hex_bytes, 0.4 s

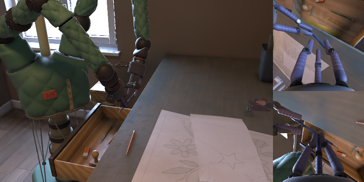R -73 592 1082, 26 85 46, 55 26 -80, 8. L -41 567 1141, -26 84 -48, -56 27 78, 34. Camera 812, -1 44 90, 100 3 0

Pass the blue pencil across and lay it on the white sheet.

800800800800800800FFF7DF8258828158067E9A96
